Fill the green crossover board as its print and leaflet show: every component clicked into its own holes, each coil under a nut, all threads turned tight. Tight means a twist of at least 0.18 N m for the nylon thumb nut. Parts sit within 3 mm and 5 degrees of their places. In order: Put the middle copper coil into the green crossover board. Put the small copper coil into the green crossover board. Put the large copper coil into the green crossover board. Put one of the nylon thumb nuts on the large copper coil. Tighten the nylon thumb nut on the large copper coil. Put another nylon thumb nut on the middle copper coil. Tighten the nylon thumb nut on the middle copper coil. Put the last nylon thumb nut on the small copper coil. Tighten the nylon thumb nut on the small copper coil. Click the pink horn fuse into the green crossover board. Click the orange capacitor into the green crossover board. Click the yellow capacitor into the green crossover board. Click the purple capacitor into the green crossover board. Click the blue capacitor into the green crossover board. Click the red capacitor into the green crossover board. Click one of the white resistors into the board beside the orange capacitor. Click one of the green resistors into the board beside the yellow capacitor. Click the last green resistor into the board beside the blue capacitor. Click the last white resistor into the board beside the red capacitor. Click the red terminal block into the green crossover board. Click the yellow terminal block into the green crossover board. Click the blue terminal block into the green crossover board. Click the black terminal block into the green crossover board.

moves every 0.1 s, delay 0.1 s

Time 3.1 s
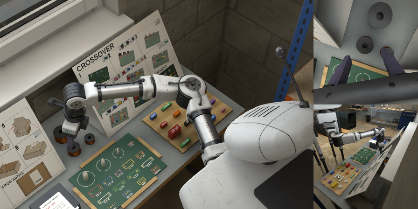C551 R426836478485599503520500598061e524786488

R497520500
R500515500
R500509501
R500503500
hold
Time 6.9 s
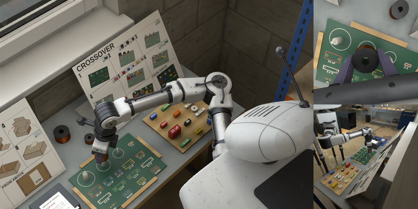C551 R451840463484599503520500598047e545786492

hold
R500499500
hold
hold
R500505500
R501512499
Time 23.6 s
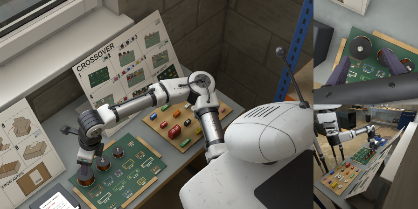C551 R442835453484599503516500599067e533782490

R538500540500499498500e547504504
R539500541499499497500e545503501
R539500541499500497500
R539500541500500497500
R540501541500499497500e540504495
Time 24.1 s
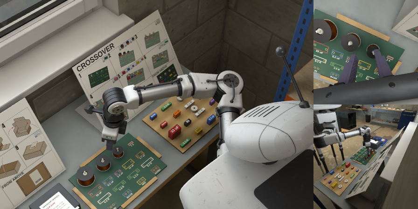C551 R461834474488599501514500599035e556784491

R540500541500499497500e538502493
R540500542500500497500e535503492
R539500541500500497500e531504492
R539501541e529503491
R540501541500500497500e526503491
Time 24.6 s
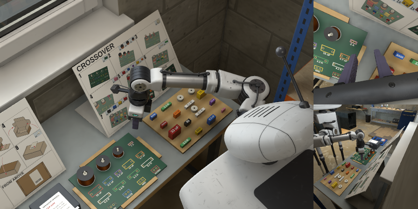C551 R482834495493600501513500599035e576787487

R540500541500499497500e522500491
R539500541500499497500
R540500541501500497500
R540500541501500497500e514500493
R539501540500499497500e511498494
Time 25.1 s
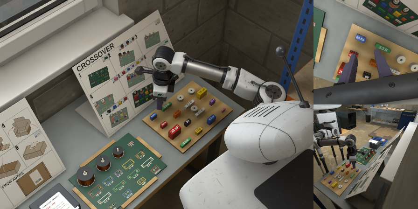C551 R503834517497600500512500599035e588788483

R537502538e508500496
R530507531500500498500e506502497
R520515520
R509521510501500499500
R503524504
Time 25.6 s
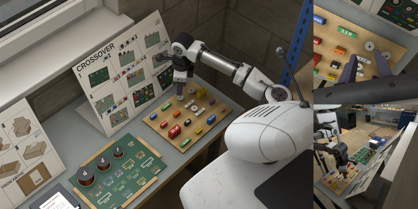C551 R520837534500600499512501599035e592789481

R500521501
R500514500
R500506500
R500502500
hold
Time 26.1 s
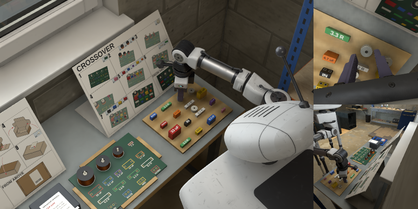C551 R521846535501600500512500599035e592794481

hold
hold
R499506501
R498513502
R499515502
R500513500500500500465e499504501
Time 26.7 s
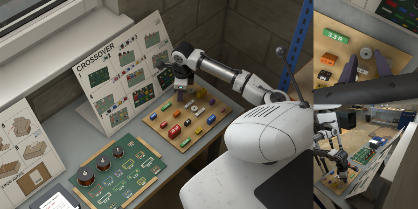C551 R521849536500600500512500599035e592796481

R500507500
hold
R500501500
hold
hold
